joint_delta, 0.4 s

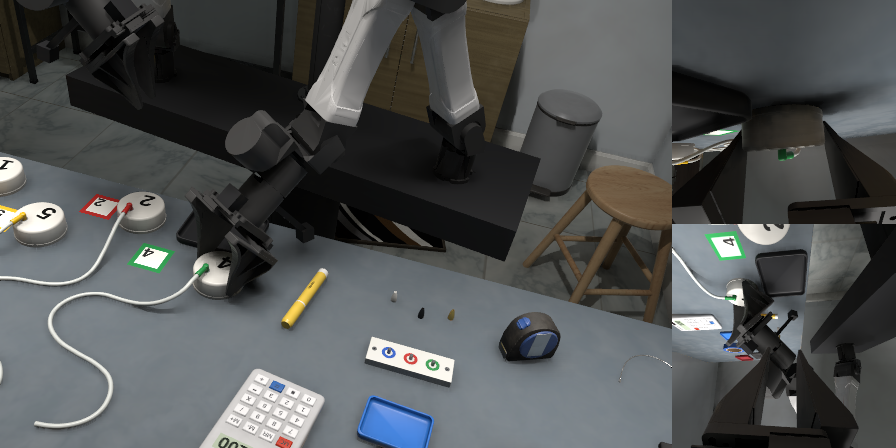R joints 18 5 100 64 46 -66, 339 -117 213, -8 70 -71, -99 -1 10, 27. L joints 36 26 134 -29 98 6, 420 58 18, 69 -34 -64, 45 89 1, 75. Camera 986 409 669, -74 -24 -63, -40 91 12

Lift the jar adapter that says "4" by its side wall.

L499502497496500500491
